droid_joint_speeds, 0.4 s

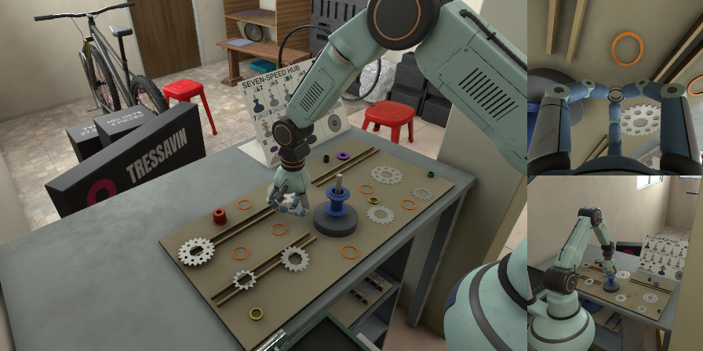R joints -8 45 97 -1 32 13, 518 78 859, 1 0 -100, 100 -6 1, 21, tips 0 -18 132, 17 9 132, -16 9 132. Torso joints 319. Base. Camera -4 570 1490, 65 -50 -58, -63 -77 -4

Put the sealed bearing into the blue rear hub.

[0.12, -0.53, 0.35, 0.07, 0.19, -0.18, 0.95, 0.000, 0.000, 0.000, 0.000, 0.000, 0.000, 0.000, 0.000, 0.000, 0.000, 0.000, 0.000, 0.000]
